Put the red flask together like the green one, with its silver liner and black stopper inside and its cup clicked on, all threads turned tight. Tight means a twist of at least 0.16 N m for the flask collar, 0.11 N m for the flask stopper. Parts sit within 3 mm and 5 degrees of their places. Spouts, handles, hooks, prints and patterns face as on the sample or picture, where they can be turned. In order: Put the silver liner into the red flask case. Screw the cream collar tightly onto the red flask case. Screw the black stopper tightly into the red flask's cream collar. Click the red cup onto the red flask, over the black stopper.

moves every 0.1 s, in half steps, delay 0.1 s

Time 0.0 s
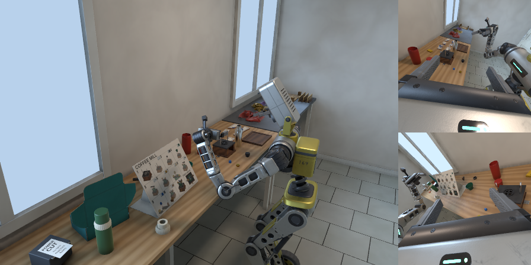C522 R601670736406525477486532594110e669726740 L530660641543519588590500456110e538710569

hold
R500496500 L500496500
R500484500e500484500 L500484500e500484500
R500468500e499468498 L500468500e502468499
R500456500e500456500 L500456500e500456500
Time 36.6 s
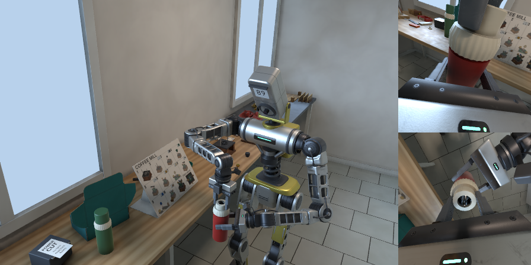C522 R530702525500600501572501430049e498650589 L527724526404521519520500598068e647719540

R500500500500604500500
R500500500500604500500
R502500499500604500500
R500500500500604500500e501492497
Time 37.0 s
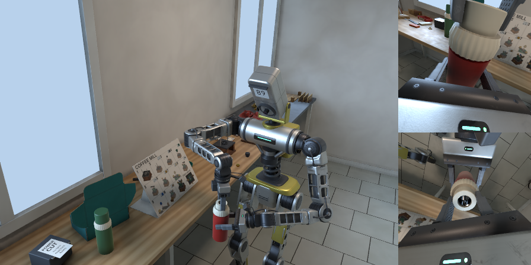C522 R530702525501600501502501400049e498650589 L527724526404521519520500598068e647719540

R500500500501604502500
R500500500501604502500
R500500500501604502500
R500500500500604500500
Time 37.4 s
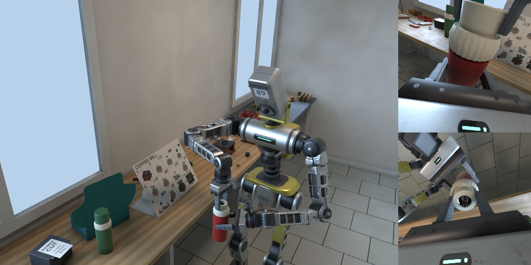C522 R530703525501600501431501428049e498649589 L527724526404521519519499598068e647719540

R500500500500604500500
R500500500501604502500
R500500500501602502500
R500500500501602502500
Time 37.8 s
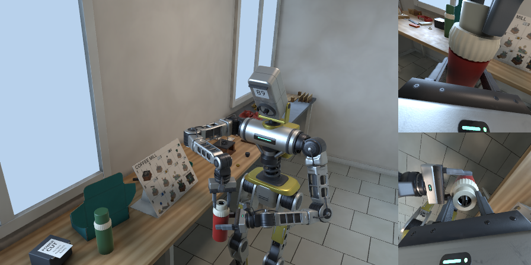C522 R530703525501600500401501488049e497649590 L527724526404521519519499598068e647719540

R500500500501604502500
R500500500501604502500
R500500500501604502500
R500500500500604500500
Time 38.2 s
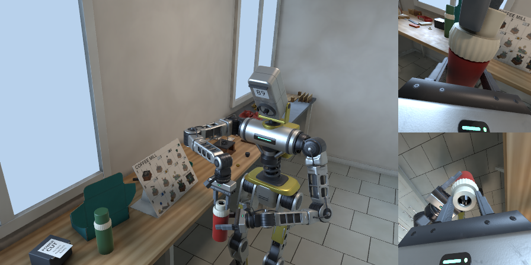C522 R530703525501600499421501561049e497649590 L527723526404521519519499598068e647719540

R500500500500604500500
R500500500502602499500
R500500500502584499500
R500500500500562500500
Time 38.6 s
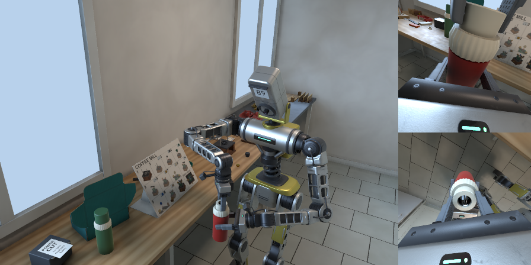C522 R530703525500600499496501600049e497649590 L527724526404521519520499598068e647719540

R500500500500536500500
hold
hold
R500500500500500500513
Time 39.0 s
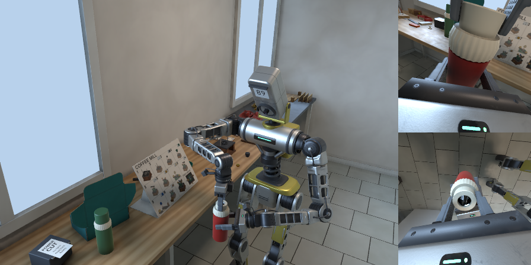C522 R530703525500600499526501597049e497649590 L527724526404521519520499598068e647719540

hold
hold
hold
R500500500502496499500
R500500500500476500500
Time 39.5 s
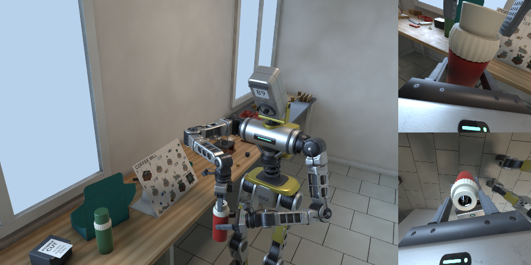C522 R530703525500600499526501597062e497649590 L527724526404521519519500598068e647719540

R501500502500450500500
R501500502500424500500
R500500500500406500500
R500500500500398500500
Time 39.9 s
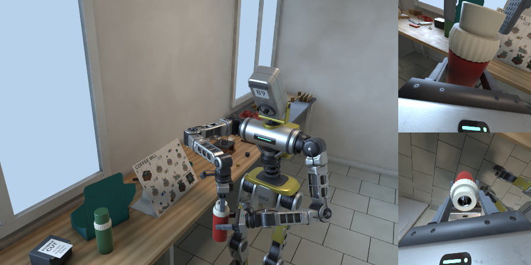C522 R530703525500600499491501600062e497649590 L527724526404521519519500598068e647719540

R500498500500396500500
R500498500498396501500
R500500500498394501500
R500500500500394500500
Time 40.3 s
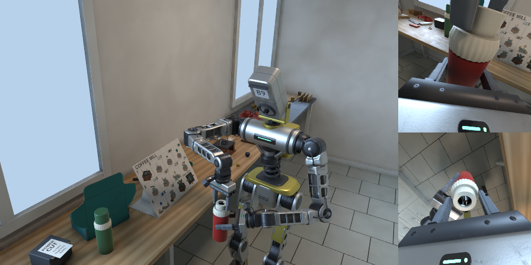C522 R530703525500600500431500572062e497649590 L527724526404521519519500598068e647719540

R500500500500396500500
R500500500500396500500
R500500500500396500500
R500500500500396500500
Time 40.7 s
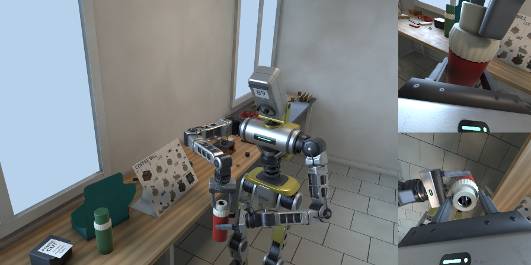C522 R530703525501600500400501491062e497650589 L527724526404521519519500598068e647719540

R501500502500396500500
R501500502500396500500
R500500500500396500500
R500500500500394500500
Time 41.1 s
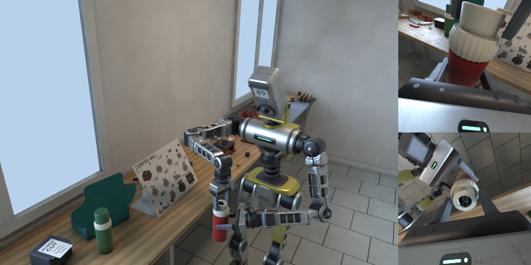C522 R530703525501600501428501430062e498650589 L527724526404521519519500598068e647719540

R500500500500394500500
R500500500500396500500
R500500500499396498500
R500500500499396498500
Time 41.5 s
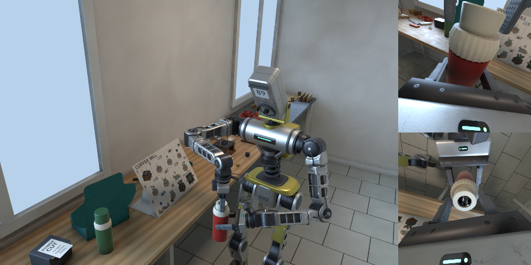C522 R530703525500600501509501400062e498650589 L527724526404521519519500598068e647719540

R500500500500396500500
R500500500500396500500
R500500500500396500500
R500500500500396500500
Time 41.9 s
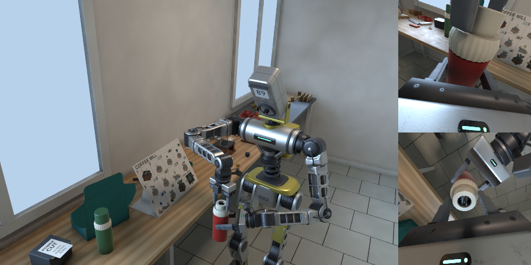C522 R530703525500600501577501436062e498650589 L527724526404521519519500598068e647719540

R500500500500398500500
R500500500500414500500
R500500500500436500500
R500500500500466500500
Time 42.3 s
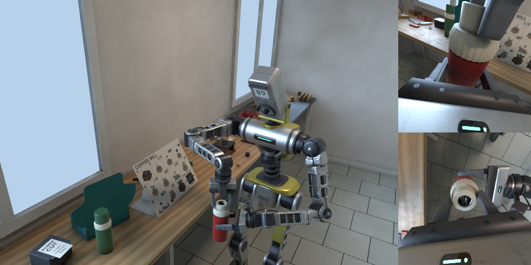C522 R530703525499600501600501497062e498651589 L527724526404521519519500598068e647719540

hold
hold
R501498502500500500480
hold
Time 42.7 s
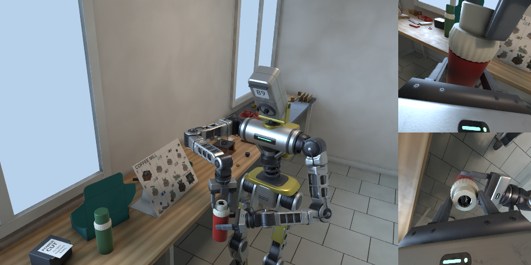C522 R530703525499600500598501519062e498651589 L527724526404521519519500598068e647719540

R500500500
hold
R500500500500504500500
R500500500500522500504
R500500500500546500500
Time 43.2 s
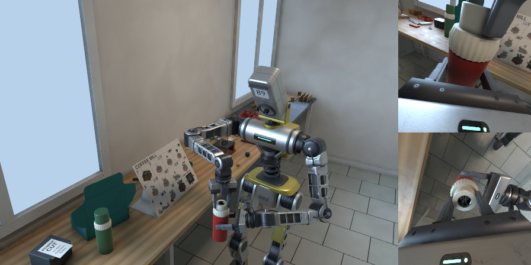C522 R530703525499600500598501518049e498651589 L527724526404521519520500598068e647719540

R500500500500572500500
R500500500500590500500
R500500500500596500500
R500500500500598500500
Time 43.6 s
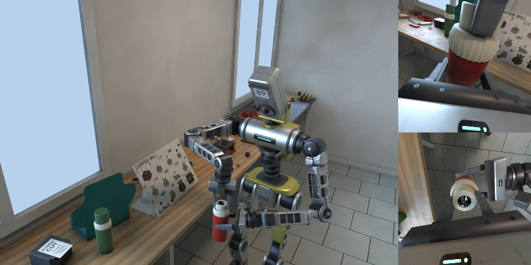C522 R530703525500600501595500469049e498651589 L527724526404521519520500598068e647719540

R500500500499600503500
R500500500499600503500
R500500500500598500500e500492500
R500500500500598500500
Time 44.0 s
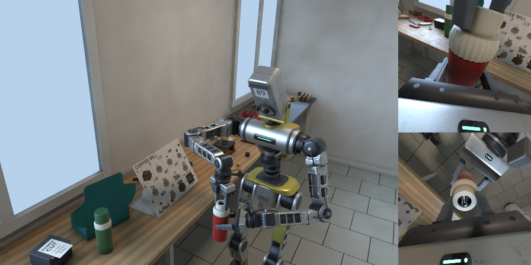C522 R530703525500600501557501417049e498651589 L527724526404521519520500598068e647719540

R500500500500600500500
R500500500500600500500
R500500500501598502500
R500500500501598502500
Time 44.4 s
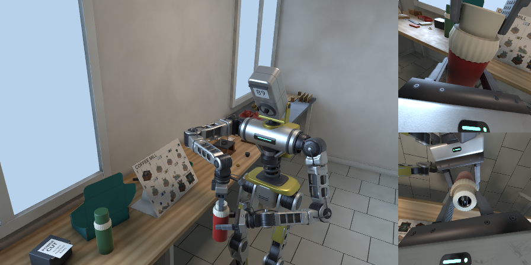C522 R530703525501600501476501403049e498650589 L527724526404521519519500598068e647719540

R500500500501600502500
R500500500500600500500
R500500500500598500500
R500500500501598502500
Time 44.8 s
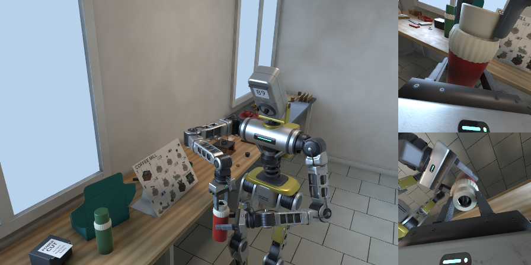C522 R530703525501600500417501445049e497650590 L527724526404521519519499598068e647719540

R500500500501600502500
R500500500501596502500
R500500500501576502500
R500500500501556502500
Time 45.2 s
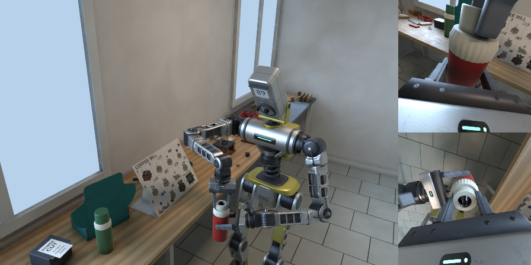C522 R530703525501600500401501514049e497650590 L527724526404521519520499598068e647719540

R500500500500542500500
R499500498500532500500
R499500498500520500500
hold
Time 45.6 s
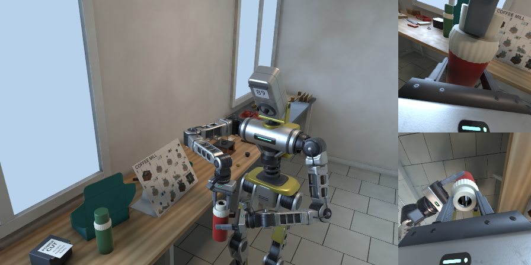C522 R530703525501600500411501545049e497650590 L527723526404521521521499598068e646719540

hold
B499500499
B495500495
B488500488
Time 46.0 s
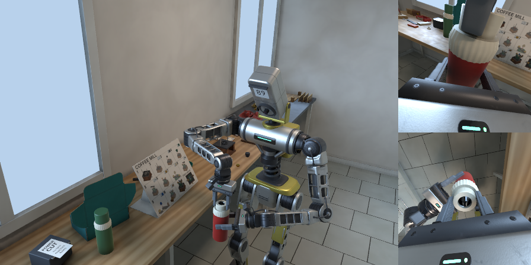C522 R530703525501600500412501548049e497650590 L527723526404521521521500598068e647719540

B480500480
R501498504 B472501471
B464501463
L500498500 B457502456
